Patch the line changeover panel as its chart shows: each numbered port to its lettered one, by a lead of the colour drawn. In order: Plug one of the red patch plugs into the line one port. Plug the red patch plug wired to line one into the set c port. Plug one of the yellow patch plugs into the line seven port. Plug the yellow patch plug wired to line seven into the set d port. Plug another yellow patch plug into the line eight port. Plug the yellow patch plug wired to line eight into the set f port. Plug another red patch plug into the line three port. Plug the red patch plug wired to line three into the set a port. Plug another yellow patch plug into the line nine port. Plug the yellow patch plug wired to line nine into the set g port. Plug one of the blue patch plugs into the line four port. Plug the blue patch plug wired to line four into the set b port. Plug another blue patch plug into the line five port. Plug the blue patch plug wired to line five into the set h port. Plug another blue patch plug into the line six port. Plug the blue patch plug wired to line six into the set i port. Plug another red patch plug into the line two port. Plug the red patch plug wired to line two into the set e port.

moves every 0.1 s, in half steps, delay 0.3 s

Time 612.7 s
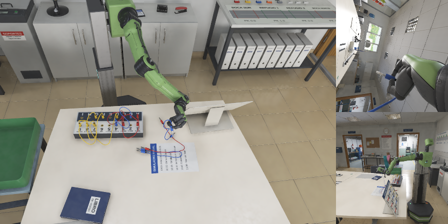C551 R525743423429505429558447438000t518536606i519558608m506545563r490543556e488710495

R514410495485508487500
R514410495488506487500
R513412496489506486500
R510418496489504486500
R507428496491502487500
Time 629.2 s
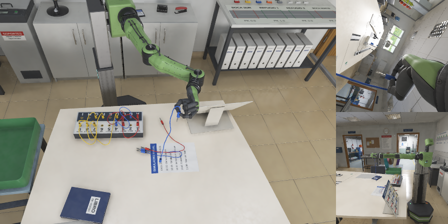C551 R528691402420510440558485420000t517536606i519558608m506545563r490543556e495693497

B492500501
B481500503
B469500506
B459500508
B450500509
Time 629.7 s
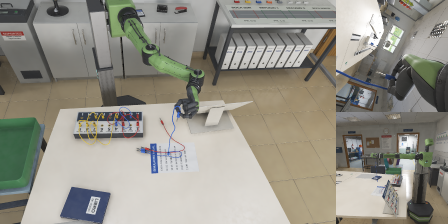C551 R528692402421509440559485420000t517536606i519558608m506545563r490543556e494693497

B443499510
B438499512
B436499511
Rt504519489 B436499510
B438499511
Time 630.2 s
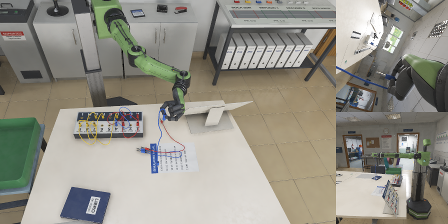C551 R511691397422510438561485422000t517536606i519558608m506545563r490543556e475693491

B442499510
B449500508
B457500506
B467500506
B478500505
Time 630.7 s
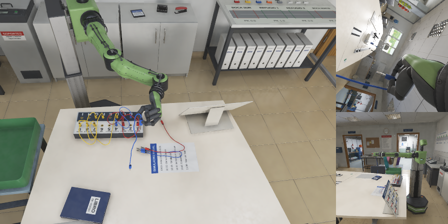C551 R488691389425510434564485425000t517536606i519558608m506545563r490543556e448693481

B490500502
hold
hold
hold
hold
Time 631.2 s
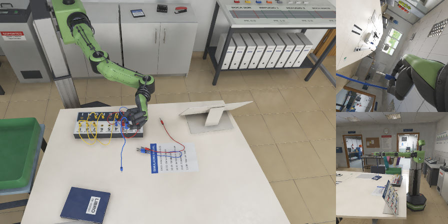C551 R476691384426510433566485426000t518536606i519558608m506545563r490543556e436693476

hold
hold
hold
hold
hold
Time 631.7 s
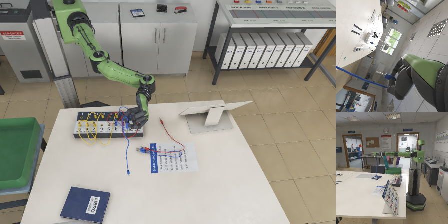C551 R477691384426510433565485426000t518536606i519558608m506545563r490543556e436693476

hold
hold
hold
R509510495499496499500
R515522486497490497500t502517490i503482486
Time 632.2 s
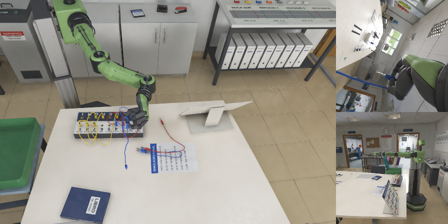C551 R477691385426510433566485426000t518536606i519558608m506545563r490543556e436693476

R519532482497486497500t502516491i503483487
R522538479497482497500
R526548475497478494500t502516492
R528556474499476493500
R528566474502472493500t503517491i504482487
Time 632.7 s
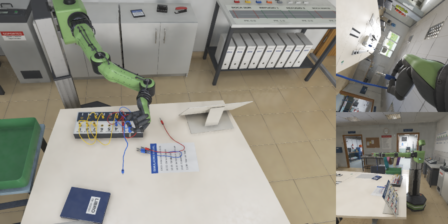C551 R480696382431510428570483431000t517536606i519558608m506545563r490543556e436694476

R529576473504468493500t503519489i504481485
R528590474509464492500
R525598480514462492500
R520604486520462492500
R516604496524460494500
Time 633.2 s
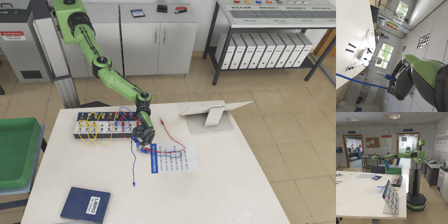C551 R488713374451514414583479449000t518536606i518558608m506545563r490543556e436701476

R510592505526466495500
R502578511524472497500
R501568513526476498500
R498572518527476499500
R495578527530474500500
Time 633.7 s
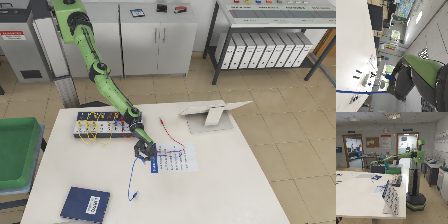C551 R495741371484533407595480476000t518536606i519558608m506545563r490543556e432710475

R490580534534472501500
R483582546541470503500
R475588561547468506500
R465586574549466509500
R458578584552466512500
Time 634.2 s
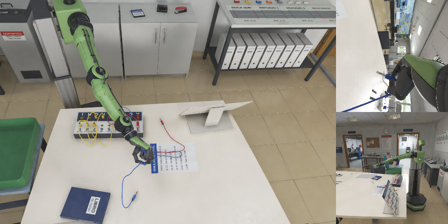C551 R495763378505557418598483495000t518536606i519558608m506545563r490543556e428716474

R450566590552466514500
R443554594549464517500
R437542597546462517500
R432530600545460518500
R426516600542454518500
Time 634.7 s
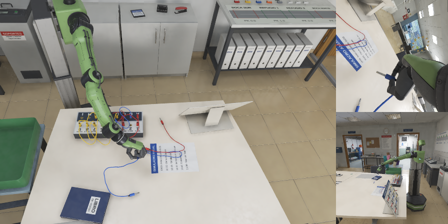C551 R486786399519588456597489520000t518536606i519558608m506545563r490543556e421720472

R423502599539448515500
R423486597535442511500
R426474594534436507500
R431468587531434498500
R435468580529434490500
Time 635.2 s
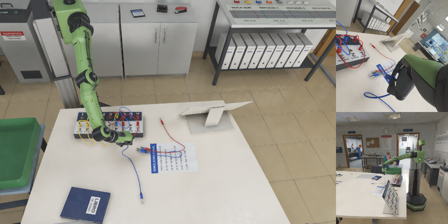C551 R466794427512599501584489553000t518536606i519558608m506545563r490543556e415720471

R441470572528434480500
R447474566526438470500
R454482559524444461500
R460492554521450453500
R469500549519458444500
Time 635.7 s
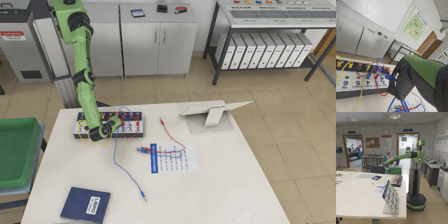C551 R447786450507594533539467586000t518536606i519558608m506545563r490543556e413718469

R473506544517466440500
R477512540513472435500
R483516538509478434500
R489518535506484437500
R489518532505488438500
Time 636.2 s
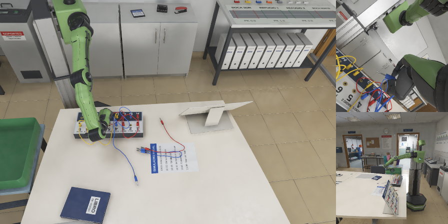C551 R438784464528578556479448583000t518536606i519558608m506545563r490543556e409718468

R491516528500490442500
R492516524497494448500
R494520522497498453500
R495526521494502459500
R495534515492508471500
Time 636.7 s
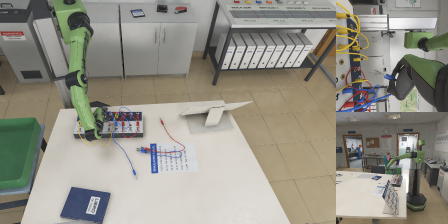C551 R435788474558548566441468574000t518536606i519558608m506545563r490543556e403719468

R495544510493518484500
R498546507497522494500
R500538503499520499500
R500524500499512501500
R500510500
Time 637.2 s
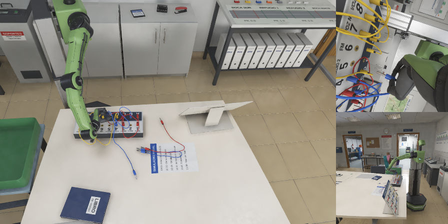C551 R435796479574529561439492579000t518536606i519558608m506545563r490543556e395724469

hold
hold
R500500500500500500500
hold
hold
